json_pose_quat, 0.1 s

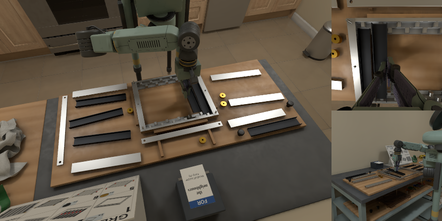R 569 28 952, 10 1 -99, 0 -100 -1, 1. Base. Camera 1026 -164 1556, -54 12 -84, 24 97 -1
{"arm": {"position": [0.569, 0.028, 0.952], "rotation": [0.007, -0.999, 0.000, -0.051], "gripper": 0.001}, "base": [0.000, 0.000, 0.000]}

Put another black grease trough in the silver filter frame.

{"arm": {"position": [0.570, 0.028, 0.948], "gripper": 0.000}}
